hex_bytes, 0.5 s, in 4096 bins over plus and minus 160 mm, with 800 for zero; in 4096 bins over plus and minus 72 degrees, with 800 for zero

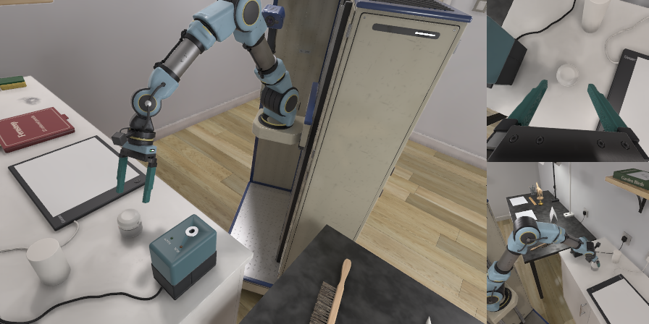R -248 559 565, -12 88 -45, -90 9 43, 80. Camera 671, 5 60 80, 100 -9 0

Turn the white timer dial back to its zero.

8CD7C894E72C5A69A1000
